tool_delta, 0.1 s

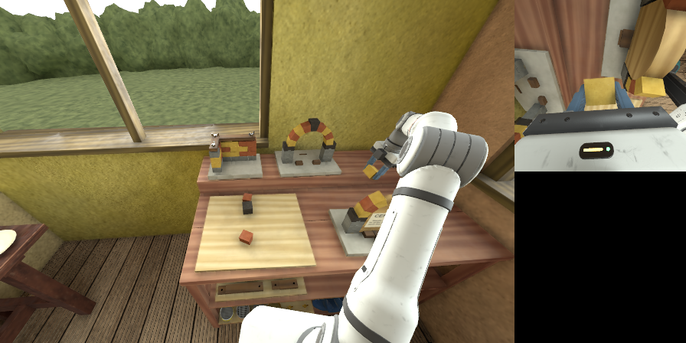R 482 484 585, -18 98 6, 21 10 -97, 48. Base. Head 8 39. Camera 753, 0 63 77, 100 0 0

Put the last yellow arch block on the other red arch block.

R541532477499493507492 B500500500
